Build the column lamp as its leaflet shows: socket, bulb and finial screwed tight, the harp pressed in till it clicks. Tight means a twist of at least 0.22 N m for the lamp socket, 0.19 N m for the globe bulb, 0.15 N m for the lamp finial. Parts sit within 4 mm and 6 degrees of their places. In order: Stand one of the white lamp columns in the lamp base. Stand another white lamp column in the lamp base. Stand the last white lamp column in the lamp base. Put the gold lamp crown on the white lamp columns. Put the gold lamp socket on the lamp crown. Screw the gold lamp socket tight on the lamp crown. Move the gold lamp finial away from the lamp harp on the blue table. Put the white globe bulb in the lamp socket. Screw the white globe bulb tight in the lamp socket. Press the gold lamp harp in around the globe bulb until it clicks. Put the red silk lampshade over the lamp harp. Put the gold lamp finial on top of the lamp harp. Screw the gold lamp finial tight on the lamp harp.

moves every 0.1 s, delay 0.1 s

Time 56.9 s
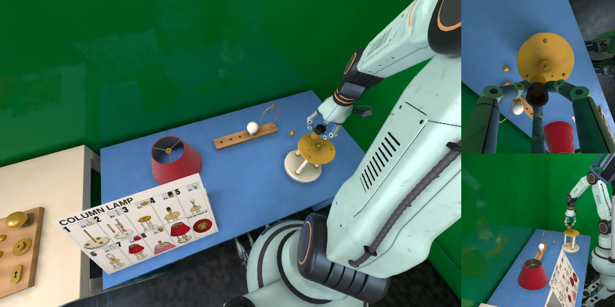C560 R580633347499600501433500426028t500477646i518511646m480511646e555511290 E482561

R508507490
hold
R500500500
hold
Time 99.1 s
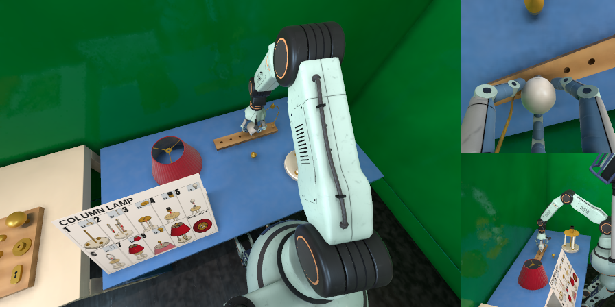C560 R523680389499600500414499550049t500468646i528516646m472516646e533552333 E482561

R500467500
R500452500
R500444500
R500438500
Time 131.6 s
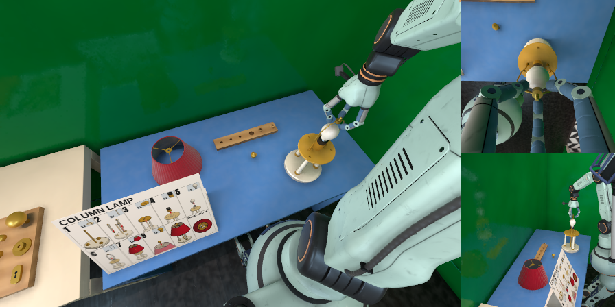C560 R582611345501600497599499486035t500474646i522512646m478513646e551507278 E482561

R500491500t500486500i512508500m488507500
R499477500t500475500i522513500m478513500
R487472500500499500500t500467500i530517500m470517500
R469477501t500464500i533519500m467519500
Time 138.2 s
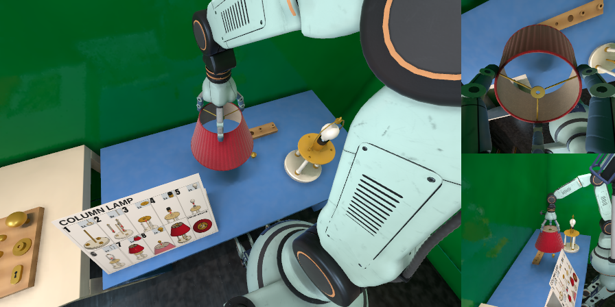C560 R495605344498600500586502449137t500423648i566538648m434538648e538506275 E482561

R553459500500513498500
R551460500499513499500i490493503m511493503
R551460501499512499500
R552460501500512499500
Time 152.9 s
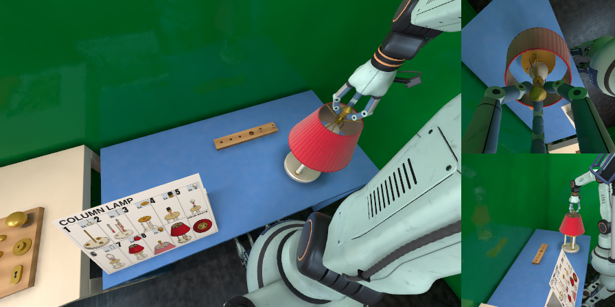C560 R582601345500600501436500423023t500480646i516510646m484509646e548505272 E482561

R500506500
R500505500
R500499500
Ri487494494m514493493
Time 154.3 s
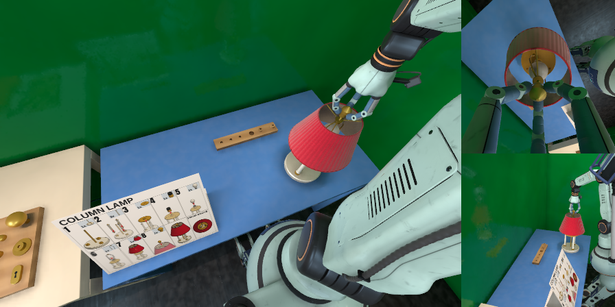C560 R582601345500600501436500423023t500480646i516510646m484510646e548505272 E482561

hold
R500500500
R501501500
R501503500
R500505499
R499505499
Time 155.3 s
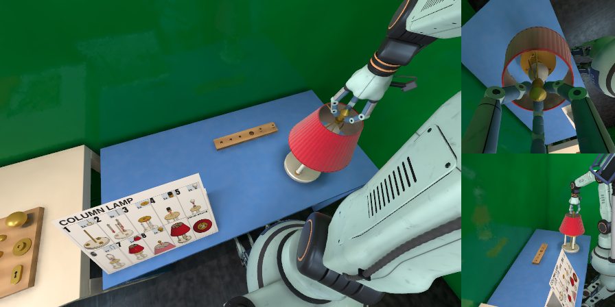C560 R582604344500600501436500423023t500480646i516510646m484510646e549505273 E482561

R500500500
hold
R500500500500501500500
R500500500500502500500
R500501500500513500500
R500501500500534500500
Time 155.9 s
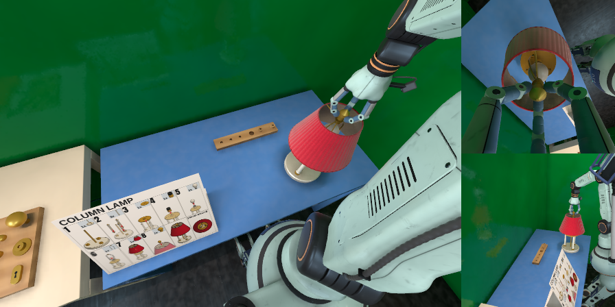C560 R582604344500600500430500429023t500480646i517510646m484510646e549505273 E482561

R500501500500549500500
R500501500500554500500
R500501500500555501500
R500501500500555501500
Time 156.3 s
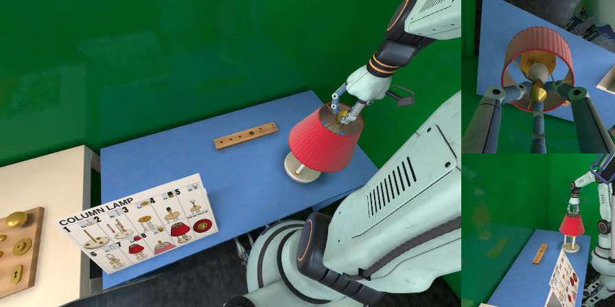C560 R582604344500600501400500498023t500480646i517510646m484510646e549505273 E482561

R500501500500555500500
R500501500500554500500
R500501500500555500500
R500501500500555500500
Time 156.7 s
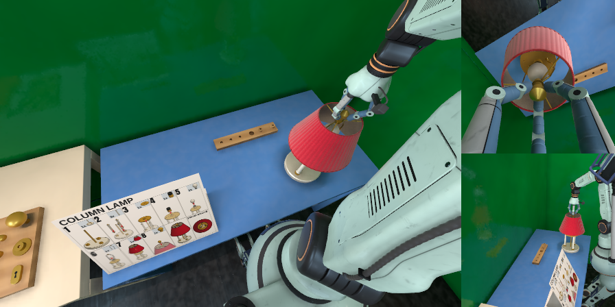C560 R582604344500600501431499572023t500480646i517510646m484510646e549505273 E482561

R500501500500556500500
R500500500500555501500t500511495i486495493
R500500500500555501500
R500501500500555500500
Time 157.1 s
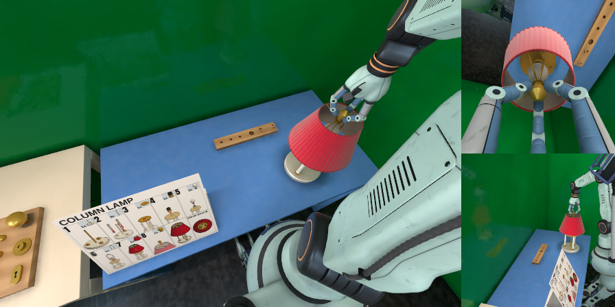C560 R582604344500600500508500600023t500480646i516510646m484510646e549505273 E482561

R500501500500554500500
R500501500500555500500
R500501500500555500500
R500500500500555500500
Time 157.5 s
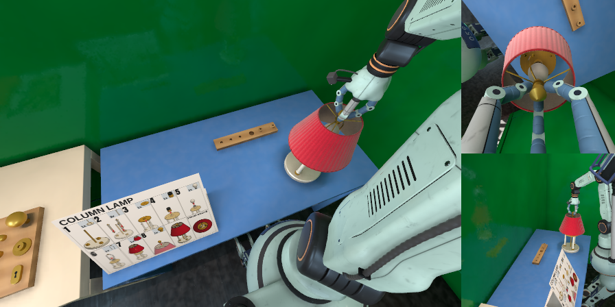C560 R582604344500600500578500562022t500481646i516510646m484510646e549505273 E482561

R500501500500554500500
R500501500500555500500
R500500500500555500500
R500501500500554500500
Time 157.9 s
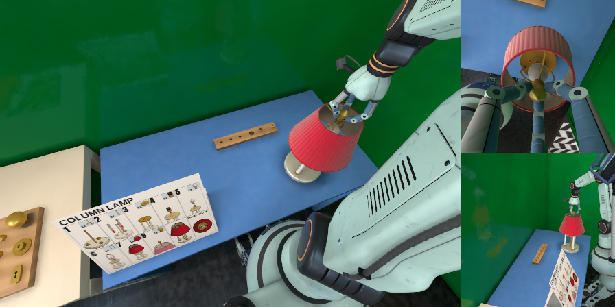C560 R582604344500600500599500485023t500481646i516510646m484510646e549505274 E482561

R500501500501555500500
R500500500501556500500
R500500500500555500500
R500501501500555500500
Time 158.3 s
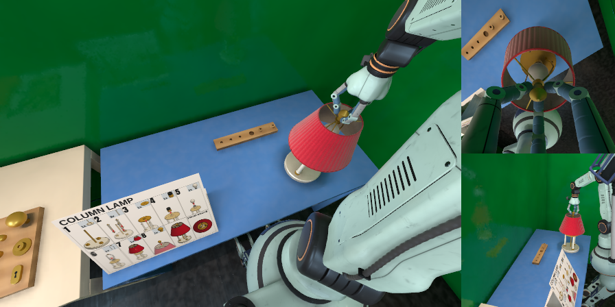C560 R582604344500600500556500417023t500481646i516510646m484510646e549505273 E482561

R500501500500555500500
R500500500500555500500
R500500500500544500500
R500500500500522500500
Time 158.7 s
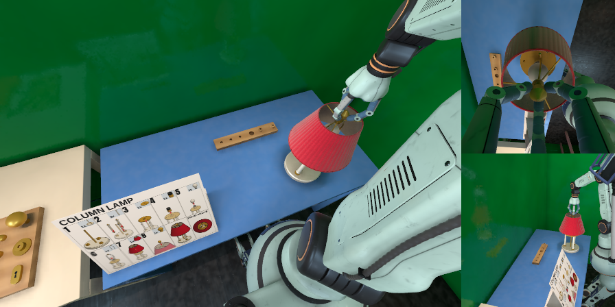C560 R582604344500600500483500401023t500481646i516510646m484510646e549505273 E482561

R500500500500507500500
hold
hold
Rt500506498i492497497m507495497
R500499500500499500500t500501500i499500500m501500500
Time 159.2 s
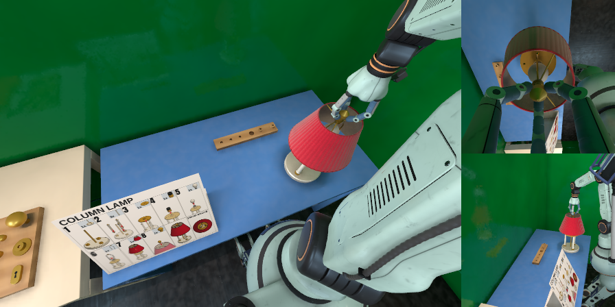C560 R582604344500600500477500403023t500481646i517511646m484510647e549505273 E482561

R500498500t500498500i502501500m498501500
R500497500500495500500t500497500i503502500m497502500
R500498500500476500500
R500499500500456500500
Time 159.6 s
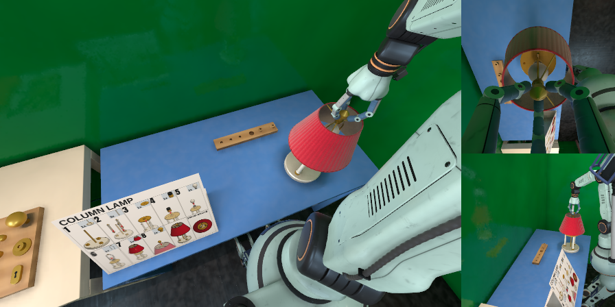C560 R582603344500600500493500400029t500478646i519512646m481512647e549505273 E482561

R500500500500447500500t500499500i501500500m498501500
R500500500500445500500t500499500i501500500m498500500
R500500500500445500500t500498500i501500500
R500500500500444500500i501500500
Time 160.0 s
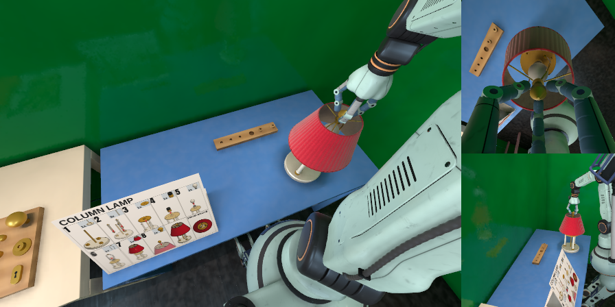C560 R582603344500600500567500426032t500476646i521513646m479513647e549505273 E482561

R500501500500444500500i501500500
R500501500500444501500
R500500500500445501500
R500500500500445500500
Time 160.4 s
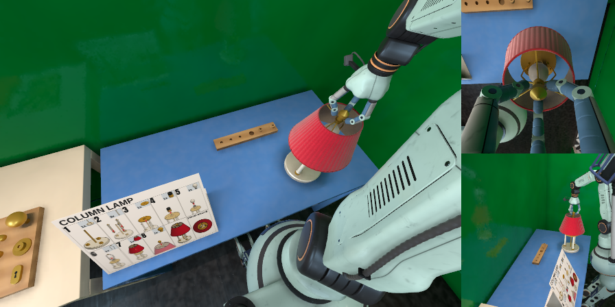C560 R582603344499600500600501500033t500475646i521512646m479512647e549505273 E482561

R500500500500445500500
R500500500500445500500
R501500500500444500500
R500500500500445500500
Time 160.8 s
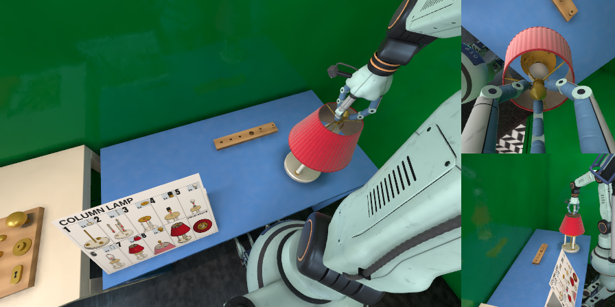C560 R582603344500600500567500574034t500475646i521513646m479512647e549505273 E482561

R500500500500445501500
R500500500500445501500
R500500500500444500500
R500500500500445500500
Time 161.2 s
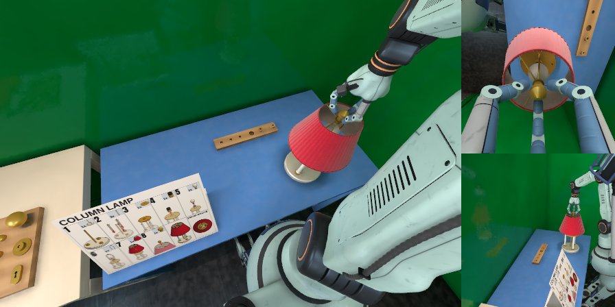C560 R582603344499600500490500599034t500475646i521513646m479512647e549505273 E482561

R500500500500445500500
R500500500500445500500
R500500500500445500500
R500500500500444500500
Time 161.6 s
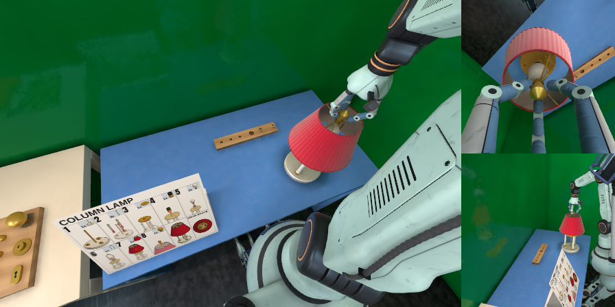C560 R582603344500600500420500560034t500475646i521513646m479512647e549505273 E482561

R500500500501445500500
R500500500500445501500
R500500500500445500500
R500500500500444500500
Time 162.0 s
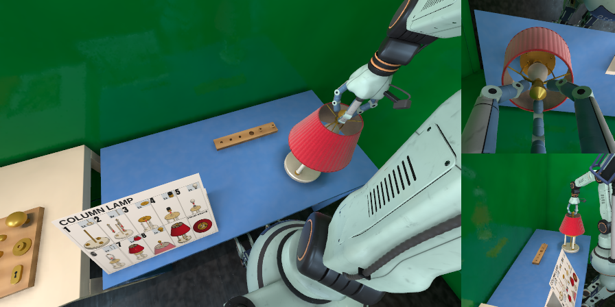C560 R582603344499600500402499481034t500475646i521513646m479512647e549505273 E482561

R500500500500445500500
R500500500500448500500
R500500500501467500500
hold
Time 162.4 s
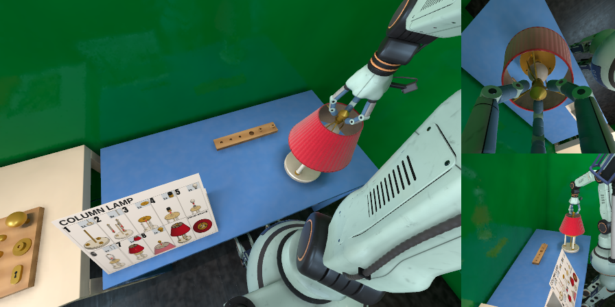C560 R582603344500600500437500423034t500475646i521513646m479512647e549505273 E482561

R500500500500499500500
R500500500
Rt500504500i496498500m505497499
hold
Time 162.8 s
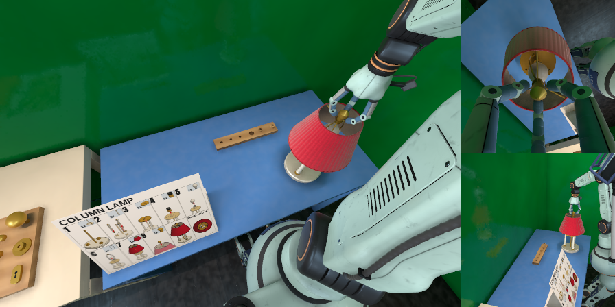C560 R582603344500600500438500422032t500476646i521512647m480512647e549505273 E482561

Rt500504500i496497500m505497500
R500500500500501500500t500504500i496497500m499500500
R500500500500505500500t500499500i499499500m501499500
R500501500500522500500t500503498i494497497m506496497
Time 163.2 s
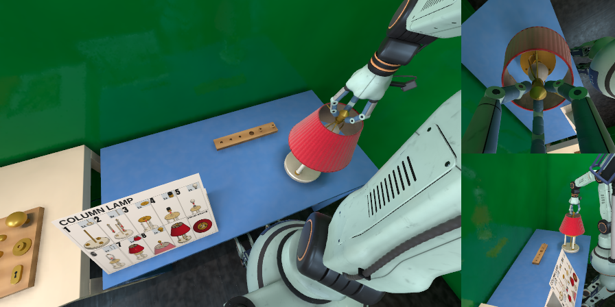C560 R582603344500600500435500424026t500479647i518510647m482511647e549505273 E482561

R500501500500541500500t500507497i490495495m511493495
R500501500500550500500t500508497
R500501500500552500500t500508497i489495495m511493494
R500501500500551500500t500509497i487495494m512492494
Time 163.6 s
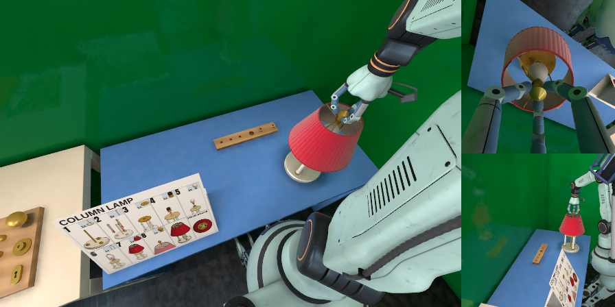C560 R582604344500600500402500482023t500480646i517509646m483510646e549505273 E482561

R500501500499551500500t500509496m513492493
R500501500499552500500
R500501500500551500500m513491493
R500501500500552500500i486495493
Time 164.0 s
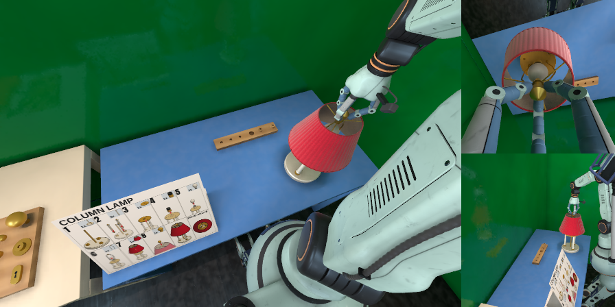C560 R582604344500600500417500556023t500481646i517509646m484510646e549505273 E482561

R500501500500552500500
R500501500500552500500
R500501500500552500500
R500501500500552500500
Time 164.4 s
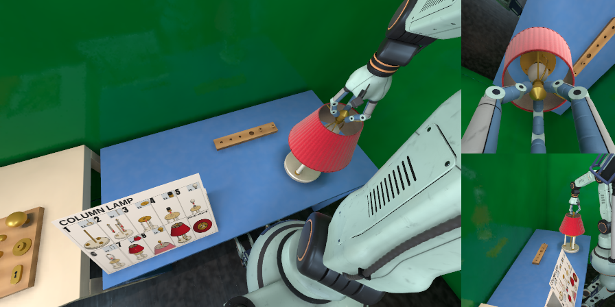C560 R582604344500600500481500598023t500480646i517509646m483510646e549505273 E482561

R500501500500552500500
R500501500500552500500
R500501500500552500500
R500500500500552501500
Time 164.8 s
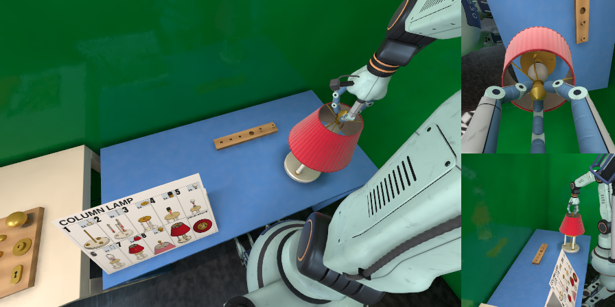C560 R582604344500600500555500583022t500480646i517509646m483510646e549505273 E482561

R500501500500551501500
R500501500500551500500
R500501500500551500500i487496494m512491493
R500501500500552500500
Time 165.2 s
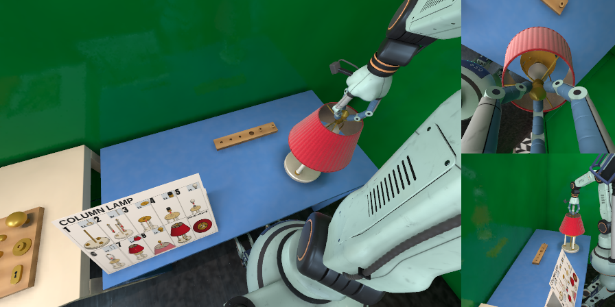C560 R582604344499600500598501521023t500480646i516509646m483510646e549505274 E482561

R500500500499552500500
R500501500499552500500
R500501500500552500500
R500501499500552499500
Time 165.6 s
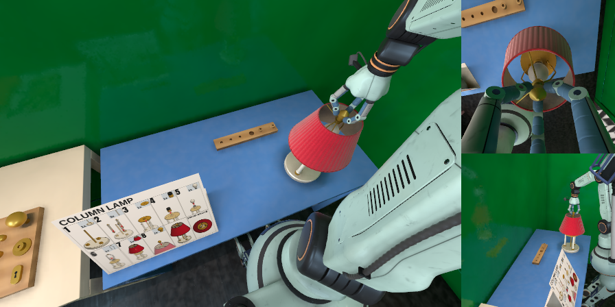C560 R582604344499600500584501446023t500481645i516510646m483510646e549505274 E482561

R500501500500552499500
R499501500500552500500
R499501500500551500500
R500501500500551500500
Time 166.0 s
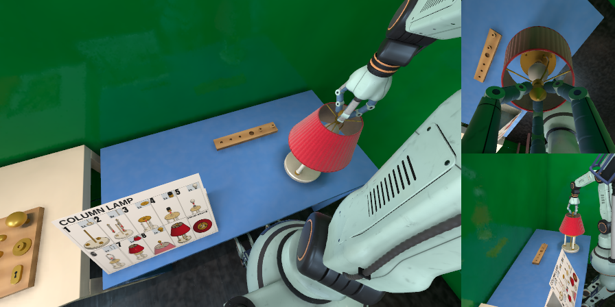C560 R582604344499600500522500403023t500481645i516510646m483510646e549505274 E482561

R500501500500548500500
R500501500500530500500
R500501500499512500500
hold
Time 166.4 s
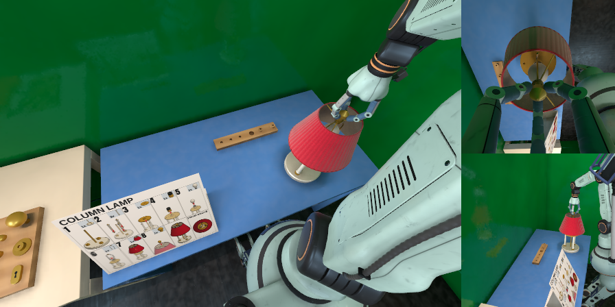C560 R582604344499600500476500403023t500480645i516510646m483509646e549505274 E482561

hold
R499500500t500506497i490497496m510494495
Rt500502499i497499499m503498499
R500499500500498500500t500499500i501501500m499501500
R500499500500494500500t500497500i503502500m497502500
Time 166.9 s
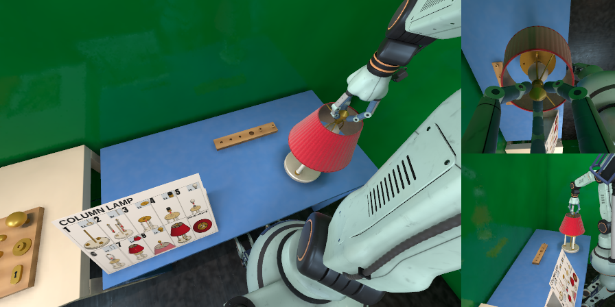C560 R582604344499600500477499403025t500479646i517510646m482510646e549505274 E482561

R500499500501476500500m498501500
R500499500501456500500
R500500500500446500500i502501500m499501500
R500500500500445500500t500499500m499501500
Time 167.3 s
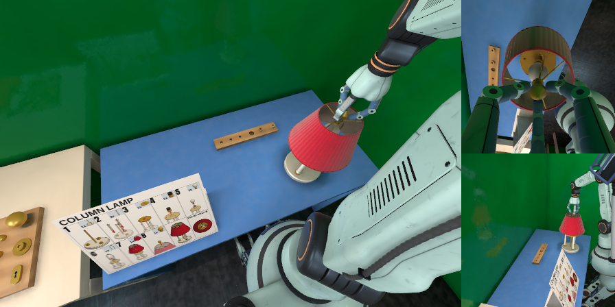C560 R582604344499600500532500405030t500477645i520512646m480511646e549505273 E482561

R500500500500445500500t500499501m498501500
R500500500500444500500t500498501
R500500500500445500500i501500501
R500500500500444501500
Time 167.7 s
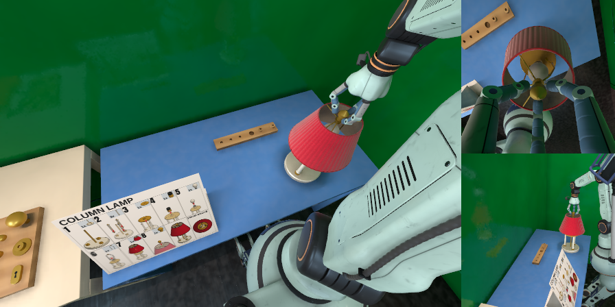C560 R582604344500600500591500459033t500475646i521512646m478512646e549505273 E482561

R500500500500444501500
R500500500500444500500
R500500500501445500500
R500500500500444500500
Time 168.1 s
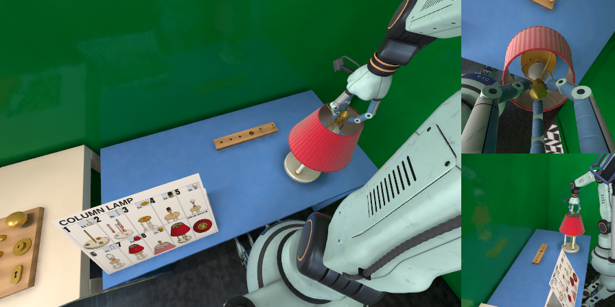C560 R582604344500600500591500541034t500475646i522512647m478512646e549505273 E482561

R501500500500445500500
R500500500500445501500
R500500500500445501500
R500500500500444500500
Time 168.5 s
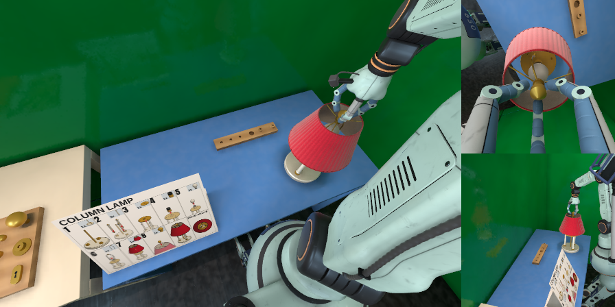C560 R582604344499600500532500595034t500475646i522512647m478512646e549505273 E482561

R500500500500444500500
R500500500500444500500
R500500500500444500500
R500500500501444500500
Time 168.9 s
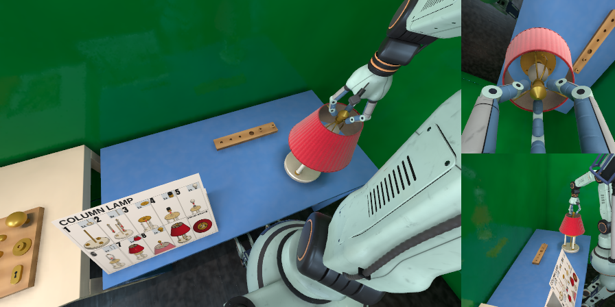C560 R582604344499600500451500587034t500475646i522512647m478512646e549505273 E482561

R500500500501445500500
R500500500500445500500
R500500500500445500500
R500500500500444500500
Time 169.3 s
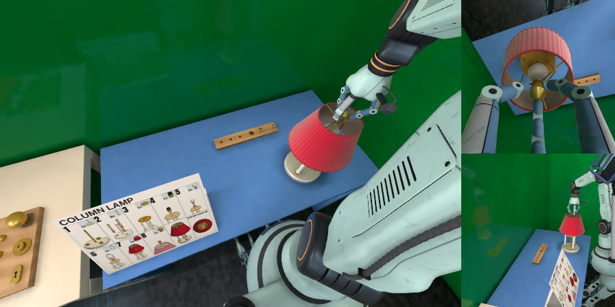C560 R582604344499600500403499522034t500475646i522512647m478512646e549505273 E482561

R500500500500444500500
R500500500500445500500
R500500500500445500500
R500500500501448500500
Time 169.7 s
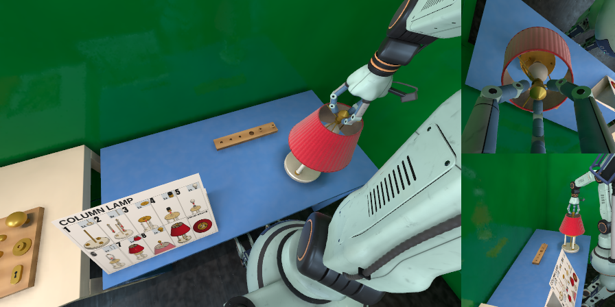C560 R582604344499600500418499442034t500475646i522512647m478512646e549505273 E482561

R500500500501468500500
R500500500
hold
hold
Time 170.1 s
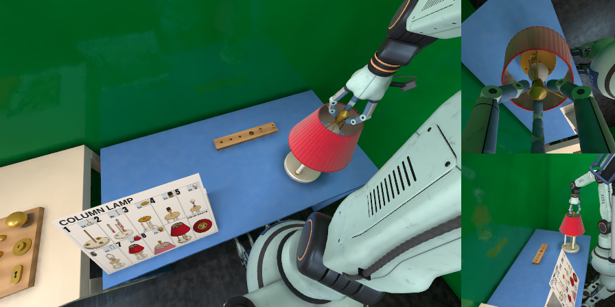C560 R582604344499600500438500422034t500475646i522512647m478512646e549505273 E482561

Rt500505500i495497499m504498500
hold
Rt500505500i495497500
R500500500500501500500t500505500i500501500m504498500
R500500500500513500500t500499500i501500500m504498500
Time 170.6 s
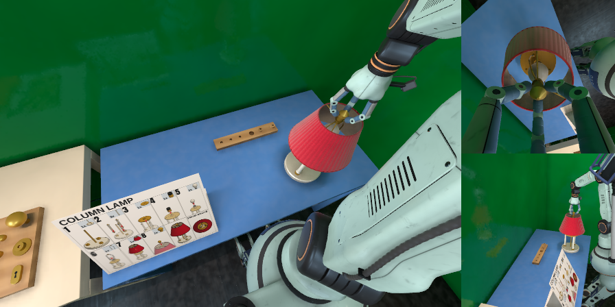C560 R582604344499600500437500422026t500480647i518511647m482510647e549505273 E482561

R500501500499533500500t500502499i496498498m502499499
R500501500499546500500t500506497i490494496m506496497
R500501500500550500500t500511495i487493494m510493494
R500500500500552500500t500512495i486492493m512491493
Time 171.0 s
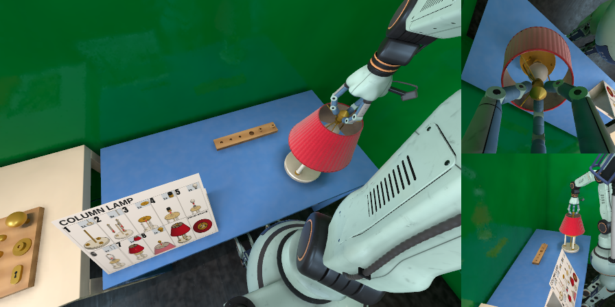C560 R582604344499600500404499472023t500480646i517509646m483510646e549505273 E482561

R500500500500553500500
R500501500500552500500i487493494
R500501500500551500500
R500501500499552500500m511491494
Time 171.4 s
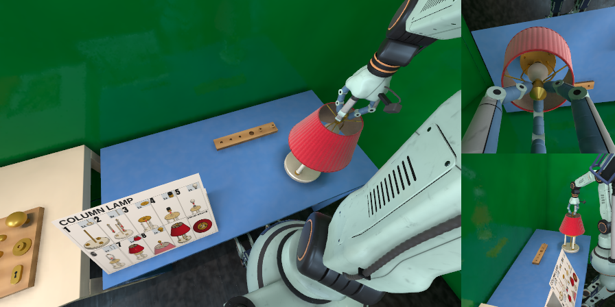C560 R582604344499600500412499548023t500481646i517509646m484510646e549505273 E482561

R500501500499552500500
R500501500500552500500
R500501500500551500500
R500501500500552500500
